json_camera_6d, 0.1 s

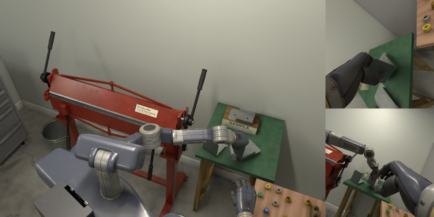R 288 319 1150, -5 -11 99, 23 -97 -9, 30, tips 15 24 125, 21 69 125, 4 69 125, -13 70 122, -28 72 110. L 369 194 1410, 5 49 87, -96 27 -9, 0, tips 17 -43 121, 21 -52 126, 4 -50 127, -13 -48 122, -27 -48 109. Base. Camera 1945, 0 -72 -69
{"right": {"position": [0.288, 0.319, 1.150], "rotation": [-0.971, -0.225, -0.076, 0.232, -0.968, -0.093], "gripper": 0.030, "thumb": [0.015, 0.024, 0.125], "index": [0.021, 0.069, 0.125], "middle": [0.004, 0.069, 0.125], "ring": [-0.013, 0.070, 0.122], "little": [-0.028, 0.072, 0.110]}, "left": {"position": [0.369, 0.194, 1.410], "rotation": [0.284, 0.830, -0.480, -0.957, 0.274, -0.093], "gripper": 0.000, "thumb": [0.017, -0.043, 0.121], "index": [0.021, -0.052, 0.126], "middle": [0.004, -0.050, 0.127], "ring": [-0.013, -0.048, 0.122], "little": [-0.027, -0.048, 0.109]}, "base": [0.000, 0.000, 0.000]}

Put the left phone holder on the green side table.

{"right": {"position": [0.288, 0.319, 1.149], "rotation": [-0.972, -0.225, -0.075, 0.231, -0.969, -0.092], "gripper": 0.030, "thumb": [0.015, 0.024, 0.124], "index": [0.021, 0.069, 0.126], "middle": [0.004, 0.069, 0.125], "ring": [-0.013, 0.070, 0.122], "little": [-0.028, 0.072, 0.110]}, "left": {"position": [0.369, 0.196, 1.412], "rotation": [0.284, 0.830, -0.480, -0.957, 0.275, -0.091], "gripper": 0.000, "thumb": [0.017, -0.069, 0.106], "index": [0.019, -0.032, 0.117], "middle": [0.004, -0.047, 0.125], "ring": [-0.012, -0.044, 0.119], "little": [-0.027, -0.047, 0.109]}, "base": [0.000, 0.000, 0.000]}
